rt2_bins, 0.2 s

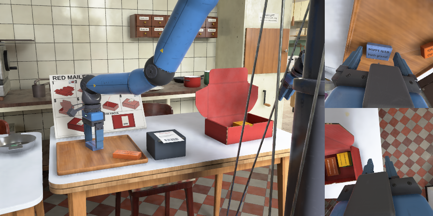R 476 -324 921, 52 9 -85, 16 -99 0, 36. L 448 545 792, 0 0 -100, -93 -37 0, 92. Base. Camera -668 563 1165, 94 -25 -22, -26 -97 0

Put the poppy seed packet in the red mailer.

0 128 128 128 128 128 128 158 128 128 121 128 128 127 4 128 128 128
